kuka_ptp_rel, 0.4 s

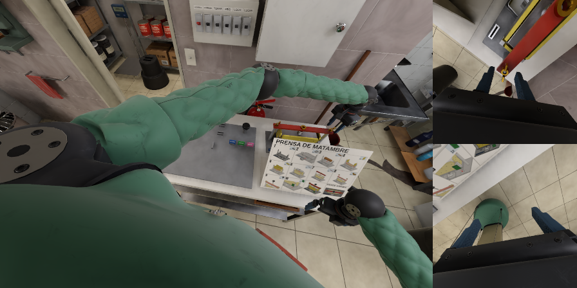R joints -5 55 -26 138 44 -98 52, 411 -305 162, 0 0 -100, 0 -100 0, 110. L joints 76 -9 -98 46 85 -75 -167, 886 -274 189, -1 -2 -100, 69 73 -2, 44. Torso joints 929. Base. Head 29 57. Camera 125 25 854, 47 26 -84, 48 -88 -1

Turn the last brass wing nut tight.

L: PTP_REL {A1 -0.03, A2 -0.10, A3 0.07, A4 -0.19, A5 0.08, A6 -0.19, A7 0.19}
L: GRIP(50.1)
